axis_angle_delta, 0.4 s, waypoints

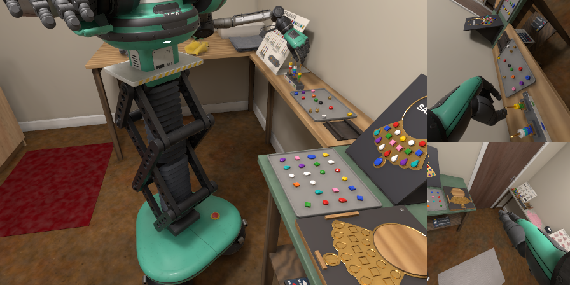R 342 -377 1263, 0 0 -100, 100 0 0, 30, tips 55 104 74, 27 143 97, 5 153 102, -18 145 97, -40 123 85. L 155 637 936, 15 40 -90, -93 38 2, 11, tips 15 -28 125, 15 -65 125, 7 -43 74, -10 -41 66, -21 -39 60. Base. Camera 799 -507 1334, -62 57 -55, 70 72 -4

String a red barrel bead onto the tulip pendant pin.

right position: 0.0 0.0 0.0; gripper: 2.9; thumb: 0.0 0.0 0.0; index: 0.0 0.0 0.0; middle: 0.0 0.0 -0.1; ring: 0.0 0.0 0.0; little: 0.0 0.0 0.0
left position: 9.0 -9.4 -8.7; rotation: -0.64 -0.77 0.00 0.7; gripper: 1.2; thumb: 0.0 0.1 0.0; index: 0.0 -0.1 0.0; middle: 0.0 0.0 0.0; ring: 0.0 0.0 0.0; little: 0.0 0.0 0.0
base: 0.0 0.0 0.0
